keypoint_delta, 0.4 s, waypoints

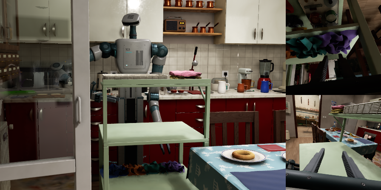R -190 309 2266, 94 17 -31, -31 0 -95, 60. L 187 734 2409, 18 56 -81, 98 0 22, 36. Base. Camera 1301, 0 12 99, 100 -1 0

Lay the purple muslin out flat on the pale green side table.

R500500500 L502541430509504508511504502 B500500500
